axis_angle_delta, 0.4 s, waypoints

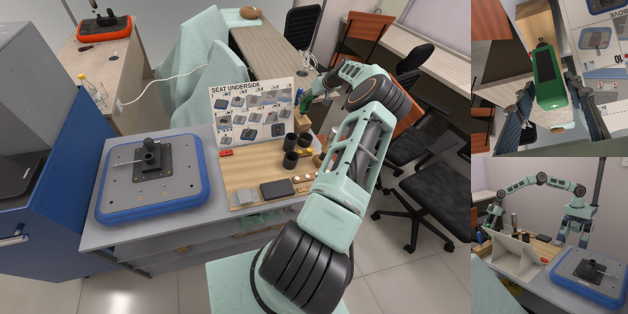R 729 -423 192, 59 -1 -81, 0 100 -1, 55. Base. Camera -6 118 773, 61 -14 -78, -23 -97 0

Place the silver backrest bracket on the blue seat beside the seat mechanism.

position: -0.4 0.4 6.0; rotation: 0.01 0.08 1.00 2.0
base: 0.0 0.0 0.0
